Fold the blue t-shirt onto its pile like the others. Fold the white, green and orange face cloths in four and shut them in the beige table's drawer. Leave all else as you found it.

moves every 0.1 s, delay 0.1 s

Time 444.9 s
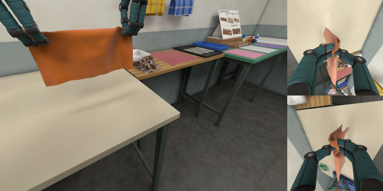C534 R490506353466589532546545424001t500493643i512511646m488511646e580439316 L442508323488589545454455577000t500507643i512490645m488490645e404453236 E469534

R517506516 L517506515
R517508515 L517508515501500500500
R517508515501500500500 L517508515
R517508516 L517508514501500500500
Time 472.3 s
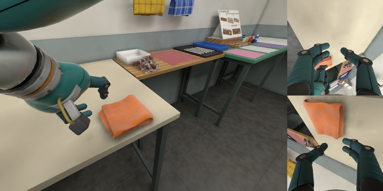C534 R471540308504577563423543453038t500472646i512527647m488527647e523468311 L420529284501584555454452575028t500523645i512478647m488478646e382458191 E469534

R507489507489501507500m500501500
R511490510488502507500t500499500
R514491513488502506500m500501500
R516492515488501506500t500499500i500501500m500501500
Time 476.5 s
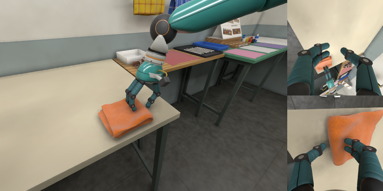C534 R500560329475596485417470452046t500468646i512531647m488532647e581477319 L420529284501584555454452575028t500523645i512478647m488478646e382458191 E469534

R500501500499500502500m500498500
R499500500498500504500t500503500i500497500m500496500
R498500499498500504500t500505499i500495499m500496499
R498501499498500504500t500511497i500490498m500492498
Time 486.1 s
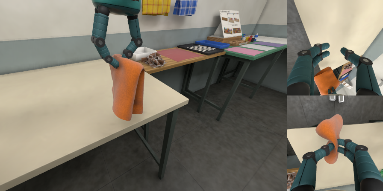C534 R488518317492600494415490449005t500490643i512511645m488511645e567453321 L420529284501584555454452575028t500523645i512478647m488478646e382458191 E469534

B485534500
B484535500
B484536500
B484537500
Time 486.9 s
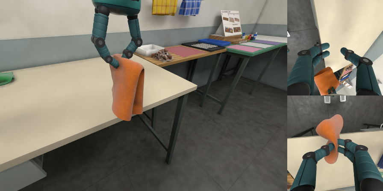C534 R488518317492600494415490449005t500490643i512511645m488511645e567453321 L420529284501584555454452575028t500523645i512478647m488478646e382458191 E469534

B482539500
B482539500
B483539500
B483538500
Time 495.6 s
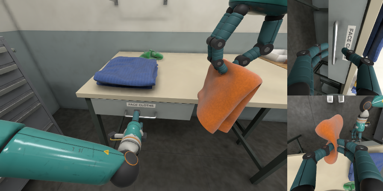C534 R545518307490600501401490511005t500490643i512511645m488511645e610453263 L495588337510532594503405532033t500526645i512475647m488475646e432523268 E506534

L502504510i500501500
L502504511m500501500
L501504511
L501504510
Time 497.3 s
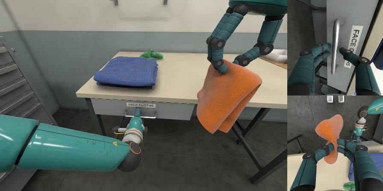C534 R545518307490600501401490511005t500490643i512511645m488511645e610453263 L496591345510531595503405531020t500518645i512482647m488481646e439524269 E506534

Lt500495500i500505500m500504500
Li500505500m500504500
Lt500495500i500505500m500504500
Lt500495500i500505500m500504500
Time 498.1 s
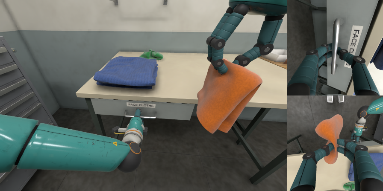C534 R545518307490600501401490511005t500490643i512511645m488511645e610453263 L496591345510531595503405531000t500508645i512494647m488491647e439524269 E506534

Lt500497499i500504499m500502499
Lt500488494i500511495m500509496
Lt500480489i500516492m500514493
Lt500484491i500514493m500511495
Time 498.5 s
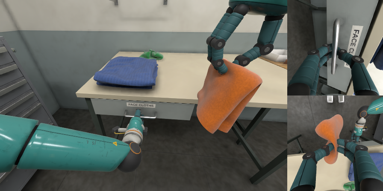C534 R545518307490600501401490511005t500490643i512511645m488511645e610453263 L496591345510531595503405531000t500505645i512497647m488495646e439524269 E506534

hold
Lt500477485i500520489m500517491
R498500501 L499501497t500475483i500521488m500518490
R493500502500500501500 L499501494
R488500504 L499501489
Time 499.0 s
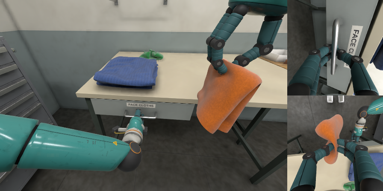C534 R544518307490599500401490511005t500490643i512511645m488511645e610453263 L496591345510531595503405531000t500502644i512500645m488498645e439524269 E506534

R484500506500500502500 L498501485t500476484
R481501506501500503500 L498501483e492500499
R480501506501500503500 L498501483
R479501507 L498501483
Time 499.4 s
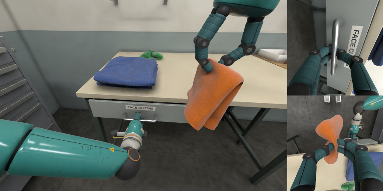C534 R538518309487599501401487511005t500490643i512511645m488511645e606454266 L496591340510531595503405531000t500502644i512500645m488499644e436524268 E506534

R479502507501500502500 L498501482
R480502506501500503500 L497501482
R481502506500500503500 L497501482
R480503506500500503500 L498501483
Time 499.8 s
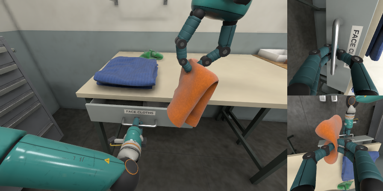C534 R528519312484599502402483510005t500490643i512512645m488511645e600456270 L495591333510531595503405531000t500502644i512500645m488499644e433525267 E506534

R480504506501500503500 L498501483
R480503506 L497501482
R480503506501500502500e485501507 L497501482
R480503506501500503500e486501507 L497501483
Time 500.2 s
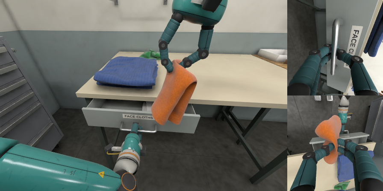C534 R519521315480598502403480510005t500490643i512512645m488511645e594459274 L495591326510531595503405531000t500502644i512500645m488499644e430526265 E506534

R480503506500500503500 L497501483
R480504506500499503500 L497501482
R480503506501499503500 L497501482
R480504505501500502500 L497501482
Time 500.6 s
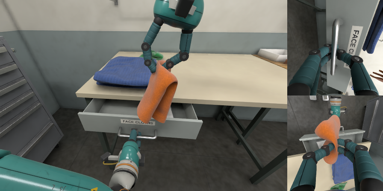C534 R510522318476597502403476510005t500490643i512512645m488511645e587460277 L494590319510531595503405531000t500502643i512500645m488499644e428528263 E506534

R480504505501501502500 L497501482
R480504505501500503500 L497501483
R480505505500500503500 L497501483
R480506505500500502500 L497502482
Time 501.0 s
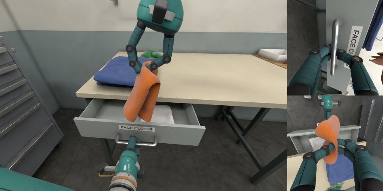C534 R502524320472596503404472510005t500490643i512512645m488512645e581463279 L493590312510531595503405531000t500502643i512500645m488499644e426530260 E506534

R480506505501500502500 L497502482e498502496
R481506505501500503500 L497501482
R481507505500500503500 L497501483
R481507505500500502500 L497502483
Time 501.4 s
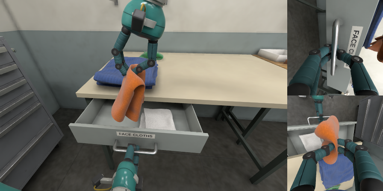C534 R493527323469595503405469510005t500490643i512512646m488512645e574466281 L493590305510531595503405531000t500502643i512500645m488499644e426531258 E506534

R480507505501500502500 L497501483
R480507505501500503500e483503502 L497501482
R481507504 L497502482500500501500
R481507504501500502500 L497501483
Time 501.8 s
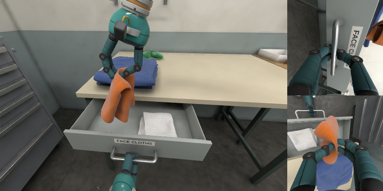C534 R484530325466594503407465509005t500490643i512512646m488512645e566469282 L492590298510531595502405531000t500502643i512500645m488499644e424532256 E506534

R481508504501500503500 L497501483
R483507504 L497502484
R486506504500500502500i500479490 L497502486
R489505503 L498501489
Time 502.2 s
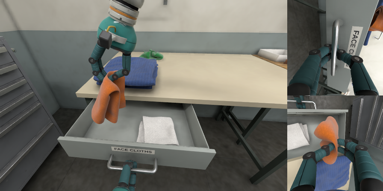C534 R476534327463593504408463509005t500490643i512512646m488512645e558472282 L491591291510531595503405531000t500502643i512500645m488499644e424534253 E506534

R492504501 L498501492
R496501501
R498500501 L499501497
R499500500500500501500
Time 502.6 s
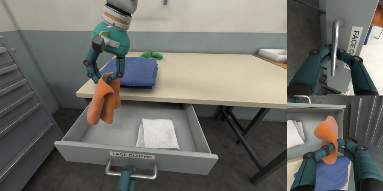C534 R472535328462592504408462509005t500490643i512512646m488512645e554473281 L491591288510531595503405531000t500502643i512500645m488499644e423535251 E506534

hold
hold
hold
hold
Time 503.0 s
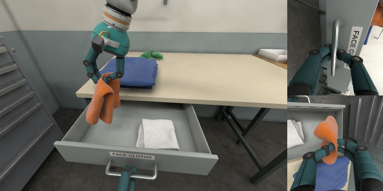C534 R472535328461592504408461509005t500490643i512512646m488512645e554473281 L491591288510531595503405531000t500502643i512500645m488499644e423535251 E506534

hold
hold
hold
hold
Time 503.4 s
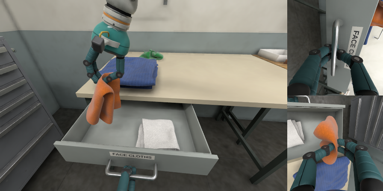C534 R472535328461592504408461509005t500490643i512512646m488512645e554474281 L491591288510531595503405531000t500502643i512500645m488499644e423535251 E506534

hold
hold
hold
hold
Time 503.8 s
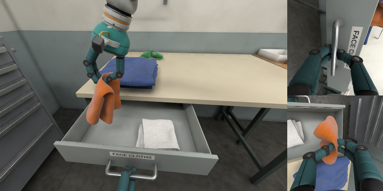C534 R472535328461592504408461509005t500490643i512512646m488512645e554474281 L491591288510531595503405531000t500502643i512500645m488499644e423535251 E506534

hold
hold
R498503500500500501500
R495506500500500502500
R492510501501500504500
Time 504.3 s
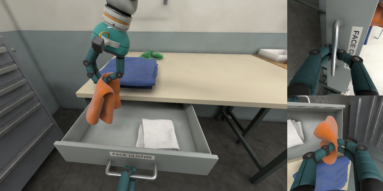C534 R472536328460592504409460509004t500490643i512512646m488512645e554474281 L491591288510531595503405531000t500502643i512500645m488499644e423535251 E506534

R490513501501500505500
R489515501501500506500
R489515501501500506500
R491516501501500506500
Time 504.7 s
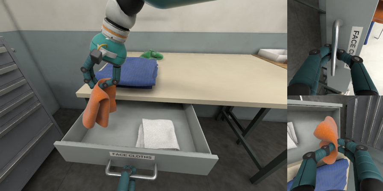C534 R467541328454589504412454509004t500491643i512512646m488512645e553479280 L491591288510531595503405531000t500502643i512500645m488499644e423535251 E506534

R492516501501500507500
R493517501501500507500
R495518501501500508500
R497518500501500508500
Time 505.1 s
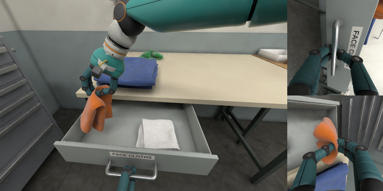C534 R463548329446584505417445508004t500491643i512512646m488512646e552487278 L491591288510531595503405531000t500502643i512500645m488499644e423535251 E506534

R500518500501500507500
R502518500501500506500e505515495
R504519499501501506500e505515494
R506518500500501506500e507517493
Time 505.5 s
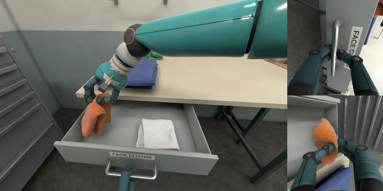C534 R463556329437577506423437507004t500491643i512513646m488512646e553495276 L491590288510531595503405531000t500502643i512500645m488499644e423535251 E506534

R508517499500500506500e507518492
R509518498501500506500m500480490e508518492
R511515500501500506500e509515492
R513514499500500504500e509514493
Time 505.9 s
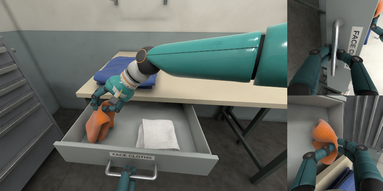C534 R466564328430571507429430507004t500491642i512513646m488513646e556502272 L491591288510531595503405531000t500501643i512500645m488499644e423535251 E506534

R515513498500500502500
R515509499501500502500
R516509498500500502500
R517508498500500502500
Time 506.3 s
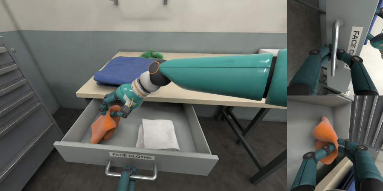C534 R472569328427568508432427507004t500492642i512513646m488513646e561507269 L491591288510531595503405531000t500501643i512500645m488499644e423535251 E506534

R517508498
R516509499
R516510499500500499500
R515509498500500498500
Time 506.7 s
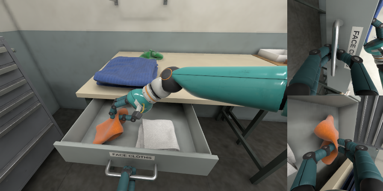C534 R479573327426567508434426507004t500492642i512513646m488513646e566510267 L491591288510531595503405531000t500501643i512500645m488499644e423535251 E506534

R515509498500500497500
R515509498499500496500
R515509499499500496500
R513508499500500497500
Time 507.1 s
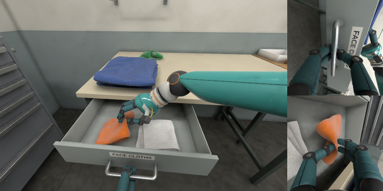C534 R486577326429570507430429507004t500491642i512513646m488513646e570511266 L491591288510531595503405531000t500501643i512500645m488499644e423535251 E506534

R511507499500500498500
R507504499500500498500
R505503500
R503501500
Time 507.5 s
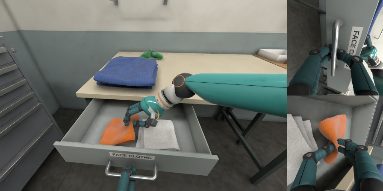C534 R491580326432573507428431507004t500491642i512513646m488513646e572511265 L491591288510531595503405531000t500501643i512500645m488499644e423535251 E506534

hold
R500500500
Lt500481488i500515491m500512493
Lt500488493i500510495m500507496
Lt500494496i500505497m500502498
Lt500500499i500499500m500497501
